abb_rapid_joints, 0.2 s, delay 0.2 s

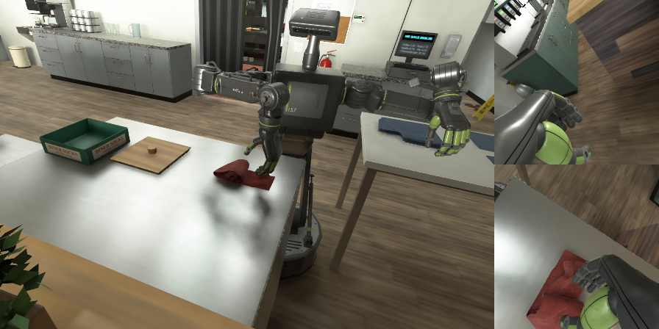R joints 104 29 -94 85 101 -96 -15, 474 -162 76, -22 -59 -78, 26 73 -63, 51, tips 15 14 125, 21 80 126, 4 79 126, -12 79 122, -28 81 110. L joints 69 77 -33 120 76 -98 43, 413 376 162, 0 1 -100, -99 -16 0, 36, tips 15 -21 125, 21 -73 125, 4 -72 125, -12 -73 121, -28 -75 109. Torso joints 317. Base. Camera 1179 -125 491, -85 -7 -52, -13 99 7
T_ROB_R: MoveAbsJ [103.6,29.5,-94.1,84.7,101.2,-95.7,-15.3], vmax, fine, tool0;
T_ROB_R: g_MoveTo 50.6;
T_ROB_R: Set_thumb [14.8,13.9,124.8];
T_ROB_R: Set_index [21.4,79.8,125.5];
T_ROB_R: Set_middle [3.7,79.3,125.7];
T_ROB_R: Set_ring [-12.4,79.2,121.7];
T_ROB_R: Set_little [-28.1,80.6,109.9];
T_ROB_L: MoveAbsJ [69.4,77.4,-33.4,119.7,75.8,-98.4,42.6], vmax, fine, tool0;
T_ROB_L: g_MoveTo 36.3;
T_ROB_L: Set_thumb [15.3,-21.1,124.7];
T_ROB_L: Set_index [21.0,-72.8,125.0];
T_ROB_L: Set_middle [3.9,-72.1,125.3];
T_ROB_L: Set_ring [-12.4,-72.7,121.5];
T_ROB_L: Set_little [-27.7,-74.5,109.0];
Set_torso [317.2];
Set_base [0.0,0.0,0.0];

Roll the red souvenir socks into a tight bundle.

T_ROB_R: MoveAbsJ [98.0,51.8,-81.9,97.0,108.6,-81.5,-25.4], vmax, fine, tool0;
T_ROB_R: g_MoveTo 51.9;
T_ROB_R: Set_thumb [14.9,13.4,124.8];
T_ROB_R: Set_index [21.4,80.7,125.6];
T_ROB_R: Set_middle [3.8,80.2,125.7];
T_ROB_R: Set_ring [-12.2,80.6,121.6];
T_ROB_R: Set_little [-27.1,82.5,109.4];
T_ROB_L: MoveAbsJ [69.3,77.4,-33.4,119.5,75.8,-98.4,42.5], vmax, fine, tool0;
T_ROB_L: g_MoveTo 36.2;
T_ROB_L: Set_thumb [15.4,-21.3,124.6];
T_ROB_L: Set_index [21.1,-73.5,125.2];
T_ROB_L: Set_middle [3.9,-72.0,125.3];
T_ROB_L: Set_ring [-12.3,-72.8,121.5];
T_ROB_L: Set_little [-27.6,-75.0,109.0];
